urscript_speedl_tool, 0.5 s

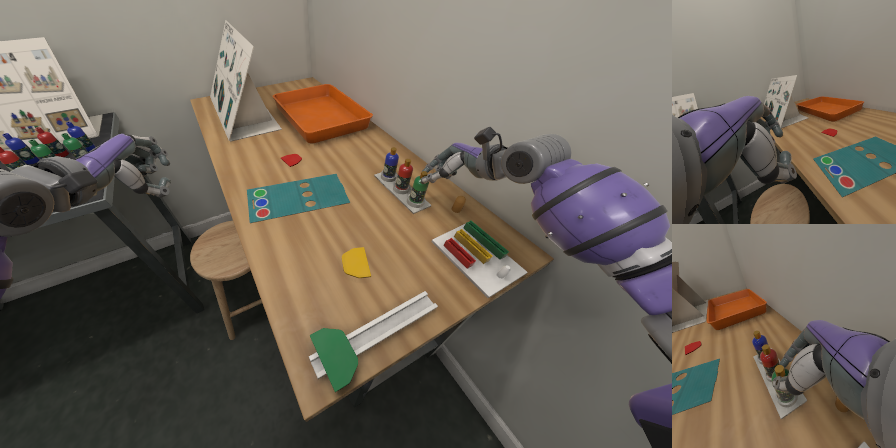R 216 370 490, -63 75 19, 29 0 96, 9, tips 15 30 125, 15 64 126, 6 44 74, -10 40 66. L -314 294 390, 38 80 47, 23 42 -88, 15, tips 17 -26 106, 17 -68 108, 6 -44 75, -10 -41 66. Base. Head -11 48. Camera 1266, 0 74 67, 100 0 0

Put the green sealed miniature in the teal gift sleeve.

speedl(in_tool([0.000, 0.000, 0.000, 0.00, 0.00, 0.00]), a=5) # right
rq_move(255) # right
set_thumb([0.000, 0.015, -0.003]) # right
set_index([0.002, -0.015, -0.003]) # right
set_middle([0.000, 0.000, -0.002]) # right
set_ring([0.000, 0.001, -0.002]) # right
speedl(in_tool([0.000, 0.000, 0.000, 0.00, 0.00, 0.00]), a=5) # left
rq_move(214) # left
set_thumb([0.000, 0.000, 0.000]) # left
set_index([0.000, 0.000, 0.000]) # left
set_middle([0.000, 0.000, 0.000]) # left
set_ring([0.000, 0.000, 0.000]) # left
set_base([0.000, 0.000, 0.000])
set_head([0.00, 0.00])
